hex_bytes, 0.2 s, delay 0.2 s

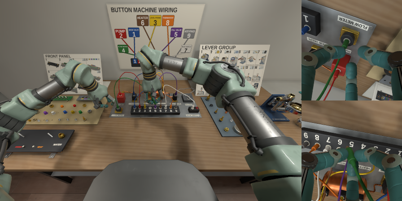R 18 398 426, 14 99 0, -92 13 37, 9, tips 0 -14 145, 10 7 144, -8 7 145. L -239 426 437, 18 95 26, -67 31 -67, 21, tips 0 19 146, 16 -10 146, -16 -10 146. Base. Head 0 42. Camera 548, 0 68 73, 100 0 0

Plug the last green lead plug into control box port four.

7C483C84B73B7E990AFFF8008008008008008008008008008EF92B722710801976D58800800800800800800800800800800800800800800
